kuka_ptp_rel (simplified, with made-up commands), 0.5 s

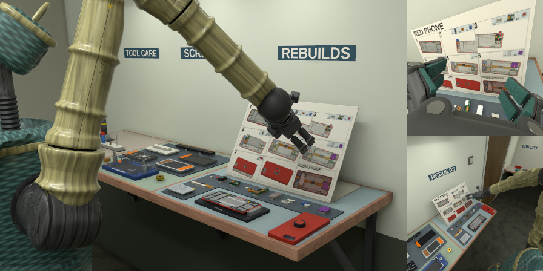R joints 165 -1 -16 121 -79 39 -88, 757 -252 198, 76 39 -52, 9 -86 -51, 112. Torso joints 443. Camera -222 -1063 494, 61 76 -23, 77 -63 -4

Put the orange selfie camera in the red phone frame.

PTP_REL {A1 1.94, A2 5.55, A3 14.29, A4 -0.43, A5 10.38, A6 -23.70, A7 8.12}
GRIP(112.0)
